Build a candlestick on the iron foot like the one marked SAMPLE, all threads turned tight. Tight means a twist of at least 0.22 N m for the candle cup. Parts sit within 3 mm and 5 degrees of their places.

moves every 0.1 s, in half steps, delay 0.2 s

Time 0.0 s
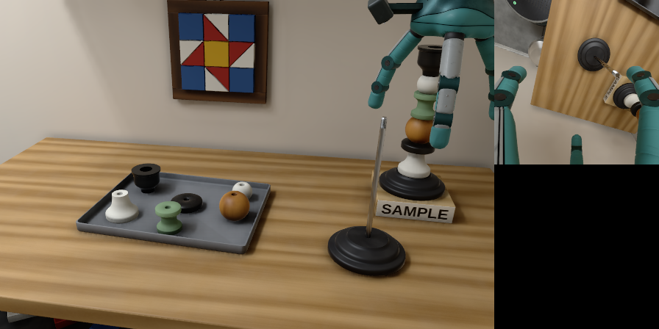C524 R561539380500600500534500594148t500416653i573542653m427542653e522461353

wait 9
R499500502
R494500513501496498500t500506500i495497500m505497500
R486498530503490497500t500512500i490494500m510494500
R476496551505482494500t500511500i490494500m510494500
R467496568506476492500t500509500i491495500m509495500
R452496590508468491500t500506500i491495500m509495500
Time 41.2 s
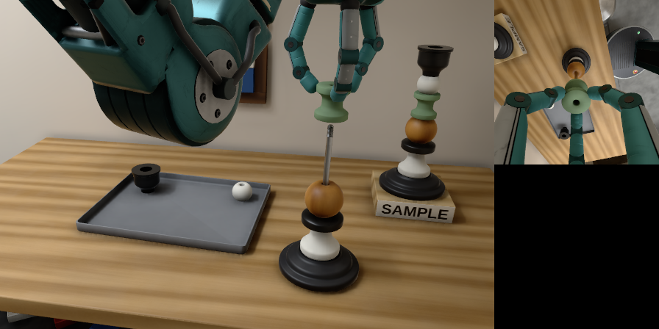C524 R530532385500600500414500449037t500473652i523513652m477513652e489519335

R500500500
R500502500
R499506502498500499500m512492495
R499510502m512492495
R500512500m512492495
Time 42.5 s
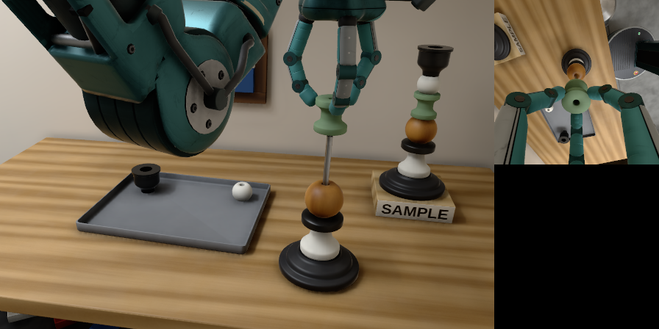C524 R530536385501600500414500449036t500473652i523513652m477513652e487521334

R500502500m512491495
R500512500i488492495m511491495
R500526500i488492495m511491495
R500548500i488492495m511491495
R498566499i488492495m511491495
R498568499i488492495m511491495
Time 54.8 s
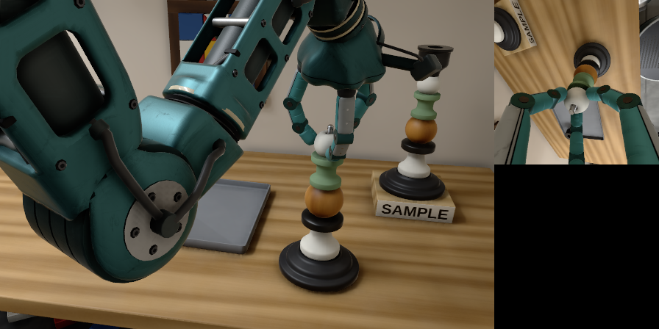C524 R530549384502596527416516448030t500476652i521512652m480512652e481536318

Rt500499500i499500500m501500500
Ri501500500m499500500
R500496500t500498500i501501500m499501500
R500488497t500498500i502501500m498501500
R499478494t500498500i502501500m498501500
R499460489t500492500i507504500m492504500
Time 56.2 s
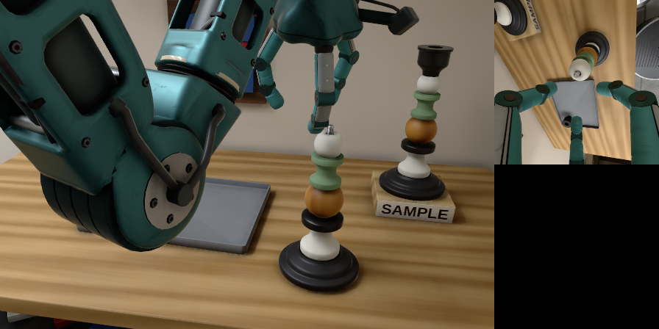C524 R521539388501596526421517441063t500460653i535520652m465520653e481534324

R417540569498478499500
R420542569498478499500
R420542569500478497500
R420544569500478497500
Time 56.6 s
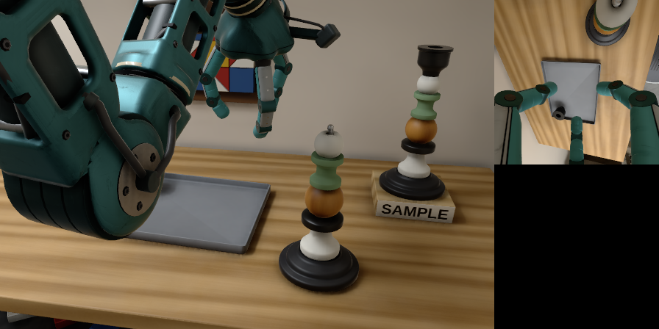C524 R503547402499597524431517429064t500460653i535520652m465520653e474534327

R418544567500480497500
R420546569500480497500
R420546569500480497500
R422548566500478497500
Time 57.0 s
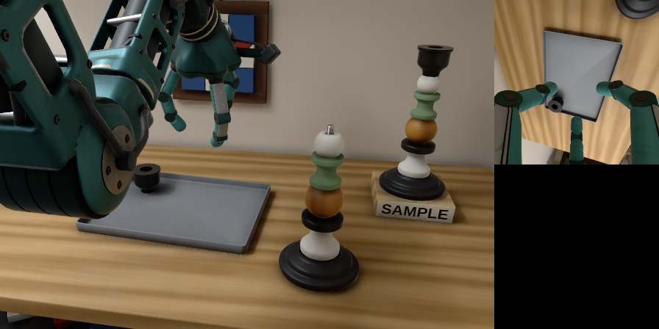C524 R487556416497598522444517419064t500460653i535520652m465520653e468533331

R422550566501478498500
R425552565501480498500
R429552561500482497500
R442548551500484497500
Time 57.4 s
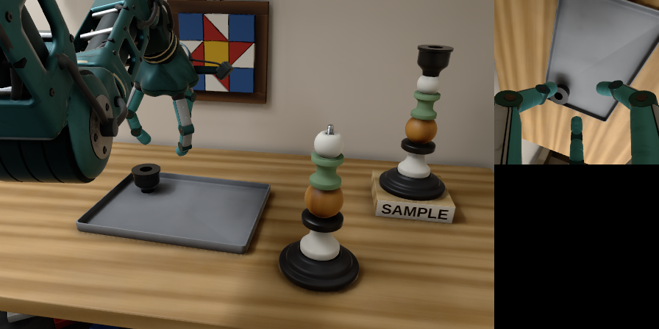C524 R470566430496598521457517411064t500460653i535520652m465520653e462529339

R458542538501488498500
R475532524
R488522511502498501500
R496512505
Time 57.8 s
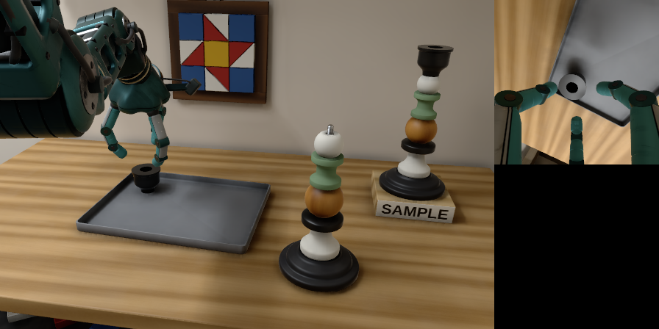C524 R457576441496598519468517407064t500460653i535520652m465520653e458523347

R500504500
hold
hold
R504502498501498498500
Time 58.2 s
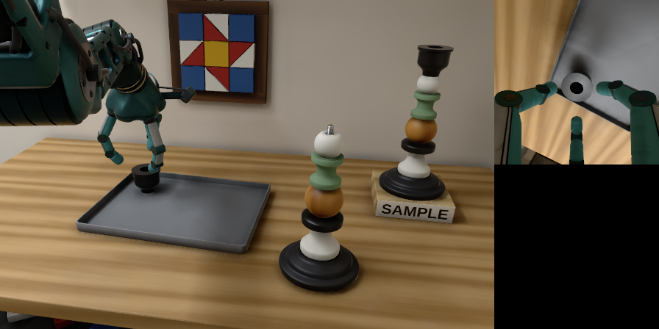C524 R455579443495598520469517407064t500460653i535520652m465520653e457521349

R510504498501496498500
R510504498500496500500
R510502498500496500500
hold
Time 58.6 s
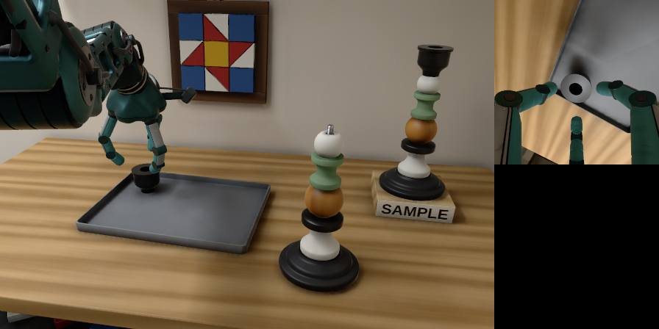C524 R456580442496598520470518406064t500460653i535520652m465520653e458522348

hold
hold
R497512503
R496526507
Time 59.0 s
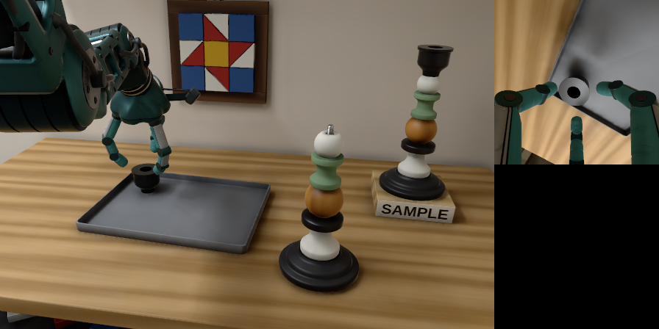C524 R457580442495598520472518406064t500460653i535520652m465520653e458522348

R497538510500502500500
R497542510
R499534507500500500500
R499522504
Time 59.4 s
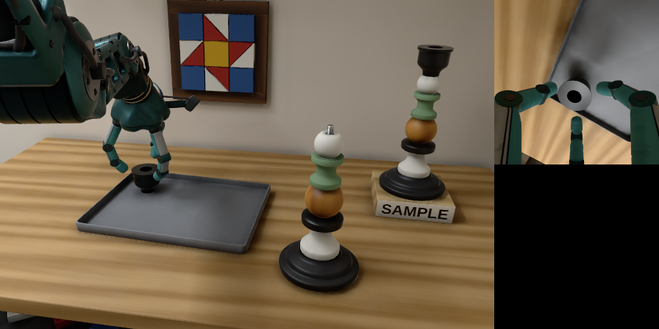C524 R457585443495598520471518406064t500460653i535520652m465520653e458520350

R499510502
hold
hold
hold
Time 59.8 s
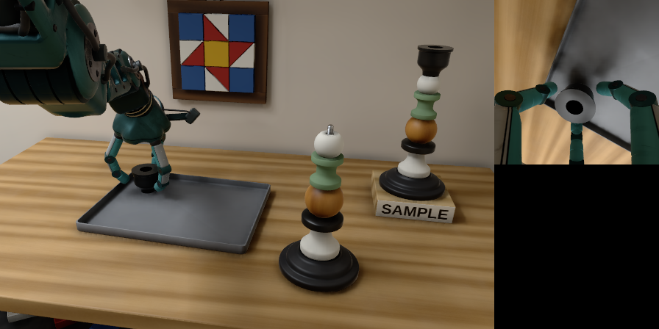C524 R457590444495598520471518406064t500460653i535520652m465520653e458518353

Rt500503500i498499500m503498500
Rt500505500i496498500m505497500
Rt500505500
Rt500505500i496498500m505497500
Rt500505500i496498500m505497500
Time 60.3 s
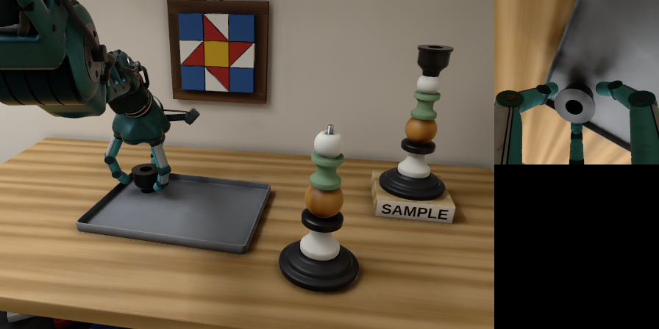C524 R456590444495598520471518406059t500462653i534519652m467519653e458518353

Rt500505500i496498500m505497500
Rt500506500i496498500m505497500
Rt500501499i496498500m501500499
Rt500503499i496498499m505497498
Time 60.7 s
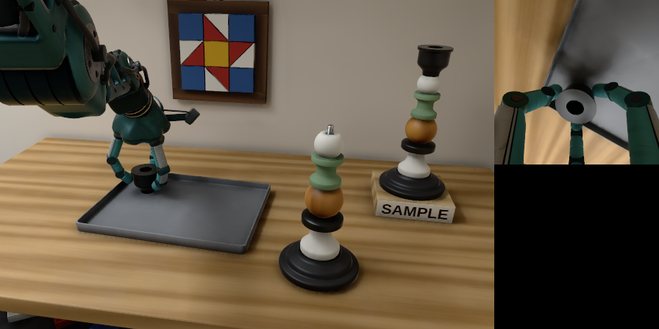C524 R456590444495598520471518406048t500468653i529517652m473516653e458518353

Rt500508497i491495497m510494496
Rt500512496i487492495m515491494
Rt500512496
R500498500i487492495
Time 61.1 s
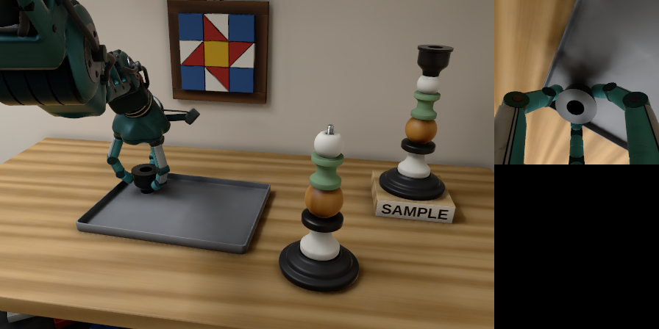C524 R456590444495598520471518406045t500469652i528516652m474515652e458518353

R502488501
R503476500
R511458496500502500500
R522446492500504500500
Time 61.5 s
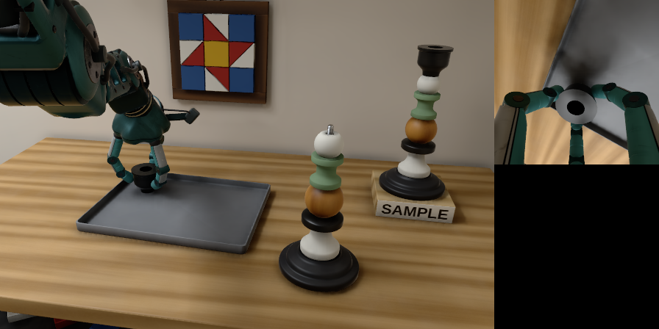C524 R457589444495598520471518406044t500470652i528516652m474515652e458518353

R546434489500508500500
R568434481500512500500
R582434477500514500500
R589438475499516502500
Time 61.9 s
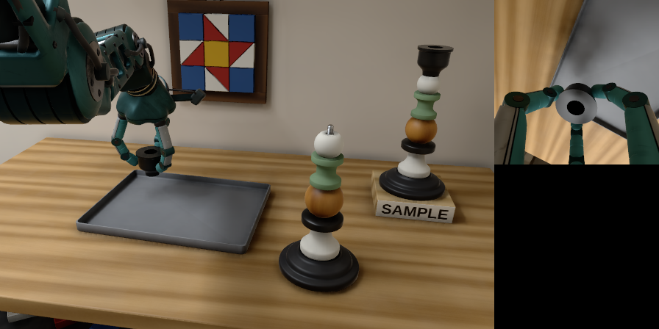C524 R461579443496598520469518407044t500470652i528516652m474515652e460521349

R591440474499516502500
R591442474500516500500
R591444474498516499500
R594446474498518499500
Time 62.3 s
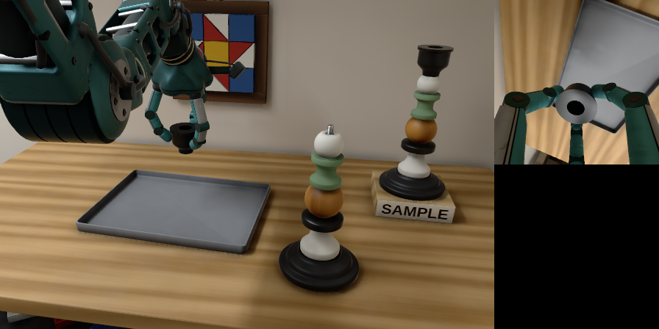C524 R479566438497598521458518411044t500470652i528516652m474515652e467524345

R594446474500518500500
R594446474500516500500
R594446474498516499500
R594448474498516499500
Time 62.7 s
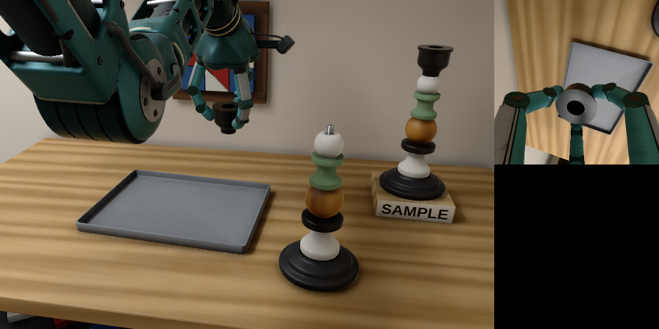C524 R499554432500598521448518417044t500470652i528516652m474515652e474523345

R594448474500518500500
R594448474500518500500
R593450473500516500500
R586454475498514499500
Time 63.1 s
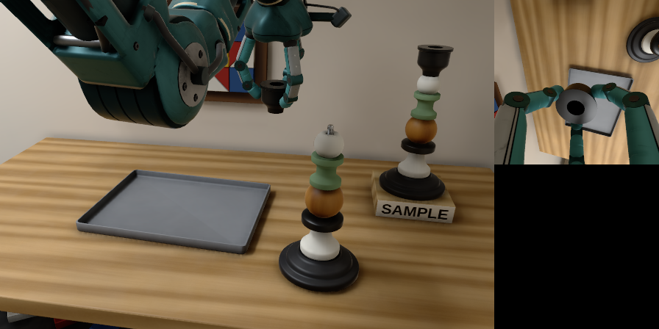C524 R519543427503598521438518423044t500470652i528516652m474515652e483519347

R571462481498512499500
R554470485500510500500
R540478489501508498500
R528484492501506498500
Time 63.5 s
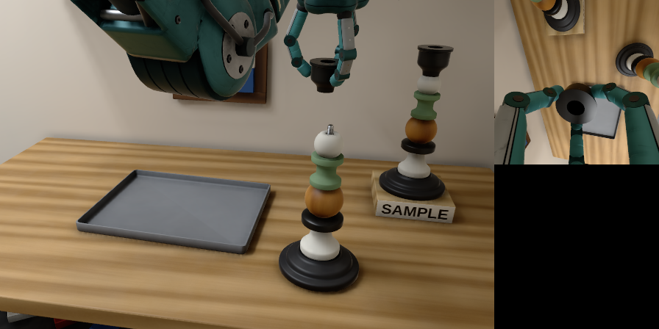C524 R537534422505598520430518430044t500470652i528516652m474515652e493514349

R515492494
R504496498
hold
hold
